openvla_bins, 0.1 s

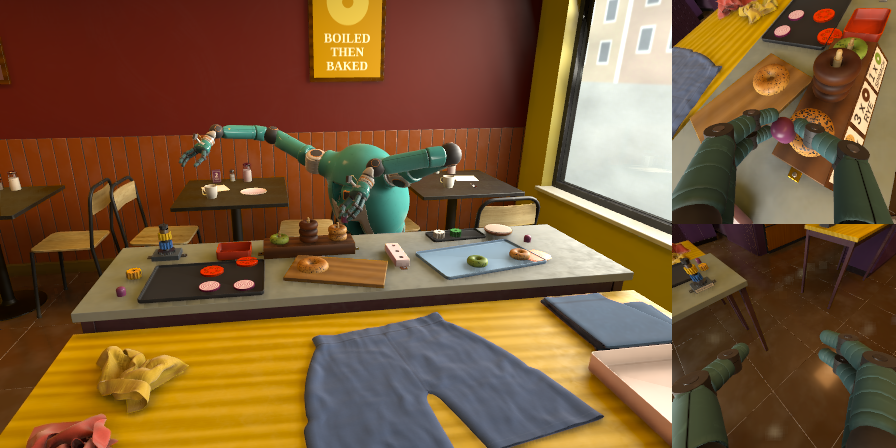R -713 -294 2172, -43 76 -48, -85 -17 50, 79, tips 0 -48 146, 12 47 147, -12 48 147. L 31 -30 1642, -51 80 -32, -56 -3 83, 18, tips 0 19 145, 12 -14 145, -12 -19 147. Base. Camera 1514, 0 -94 -33

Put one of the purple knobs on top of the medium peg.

128 128 128 128 128 128 160 128 128 128 128 128 128 128 128 128 121 128 132 128 128 128 6 128 128 128 128 128 128 128 128 128 128 128 128
